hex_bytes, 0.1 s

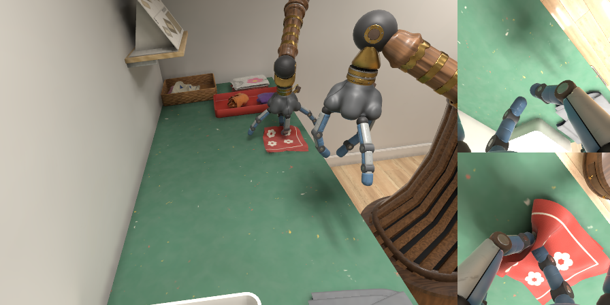R 166 618 1135, -1 99 12, 9 12 -99, 0, tips 0 -12 180, 139 0 161, 0 8 176, -139 0 161. L 232 425 648, -18 98 -1, 98 18 10, 16, tips 0 6 176, 139 0 161, 0 -30 179, -140 0 160. Base. Camera 644, -5 52 85, 99 10 0

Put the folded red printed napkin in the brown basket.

7FF7FD7B37C3803805FFF800800800800800800800800800800800800800800800800800800EB5800800800800800800800800800800800800800800800
